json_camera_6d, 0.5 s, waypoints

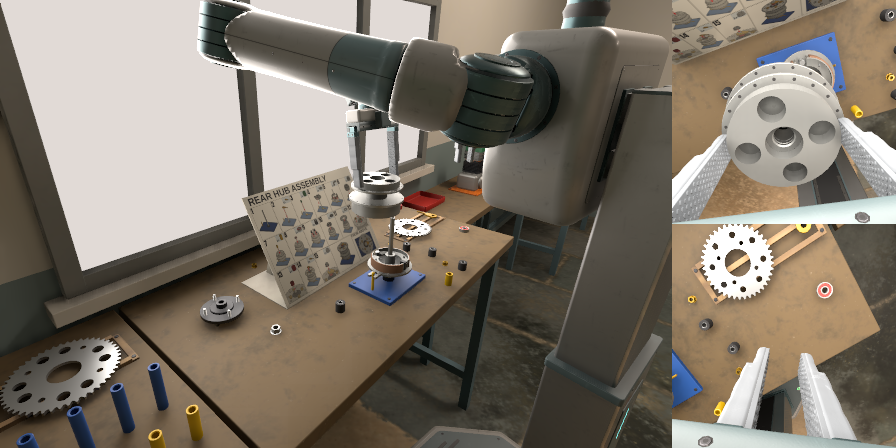R 411 -211 1204, -1 92 39, 99 -5 15, 31. L 101 -114 929, 10 96 27, 78 -24 58, 111. Base. Camera 579, 1 -92 -40
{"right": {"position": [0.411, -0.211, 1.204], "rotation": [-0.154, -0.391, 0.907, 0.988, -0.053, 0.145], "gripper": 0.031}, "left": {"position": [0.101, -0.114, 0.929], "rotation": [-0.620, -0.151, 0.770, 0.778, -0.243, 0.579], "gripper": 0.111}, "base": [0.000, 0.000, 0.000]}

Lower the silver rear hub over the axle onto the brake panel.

{"right": {"position": [0.412, -0.211, 1.205], "rotation": [-0.154, -0.391, 0.908, 0.988, -0.052, 0.146], "gripper": 0.031}, "left": {"position": [0.150, -0.092, 0.963], "rotation": [-0.618, -0.146, 0.773, 0.779, -0.249, 0.576], "gripper": 0.101}, "base": [0.000, 0.000, 0.000]}
